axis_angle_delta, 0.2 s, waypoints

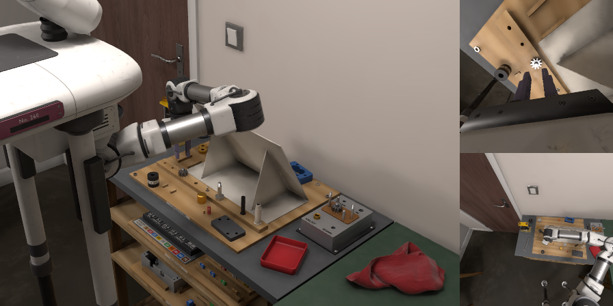R 632 153 105, 0 0 -100, 88 -47 0, 23. Base. Camera -409 -1055 1018, 63 60 -50, 69 -72 0

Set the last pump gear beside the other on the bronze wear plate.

position: 0.1 0.1 -1.9; rotation: 0.78 -0.63 0.01 0.3
base: 0.0 0.0 0.0
